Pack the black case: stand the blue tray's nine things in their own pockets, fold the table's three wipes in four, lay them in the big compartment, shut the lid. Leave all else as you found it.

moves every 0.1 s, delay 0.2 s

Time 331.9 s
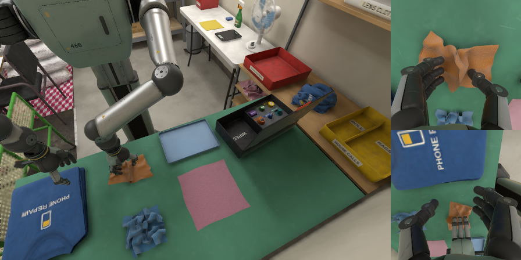C553 R374666326500600500464500593070t500455645i523542647m500542647r477542647e308564331 L420694344500600500593500538046t500533645i523469646m500469647r477469646e479589371

hold
hold
Lt500501500i500498500m500499500r500499500
L501499502500501500500t500505500i500495500m500495500r500495500
L501500502500502501500
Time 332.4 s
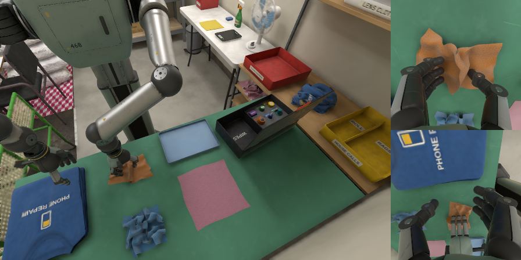C553 R374666326500600500464500593070t500455645i523542647m500542647r477542647e308564331 L420696343500600500593500538046t500533645i523469646m500469647r477469646e478590371

L501500502500503501500
hold
L500499503500502500500
L500499503500503501500
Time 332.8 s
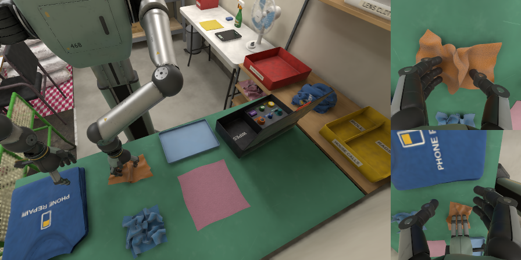C553 R374666326500600500464500593070t500455645i523542647m500542647r477542647e308564331 L420696343499600500594501535054t500536645i523465646m500465647r477465646e479590371

L501499503500503501500
L501500502500503500500
L500501502
L500502502500501501500
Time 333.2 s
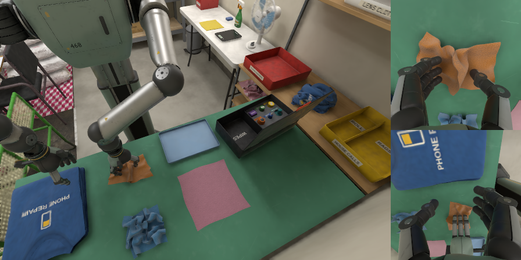C553 R373666326500600500464500593070t500455645i523542647m500542647r477542647e308564331 L420696344499600500595501532055t500537645i523465646m500464647r477464646e480590371

L501504502e500500500
L501505502
L500505501499500500500
L500504502
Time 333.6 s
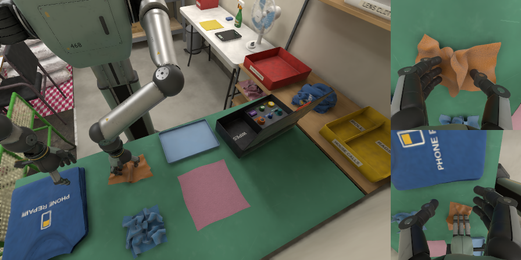C553 R374666326500600500464500593070t500455645i523542647m500542647r477542647e308564331 L420698344498600500595502530055t500537645i523465646m500464647r477464646e479590371

L500502502
hold
hold
hold
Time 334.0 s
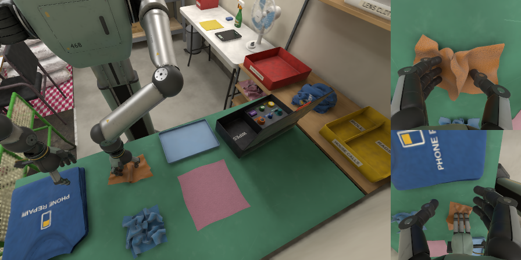C553 R374666326500600500464500593070t500455645i523542647m500542647r477542647e308564331 L420700345498600500595502530055t500537645i523465646m500464647r477464646e479591371

hold
hold
L501499501
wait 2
Lt500498500i500501500m500502500r500502500
Lt500495500i500504500m500505500r500505500
hold
L501499501t500495500i500505500m500505500r500505500
Lt500495500i500504500m500505500r500505500
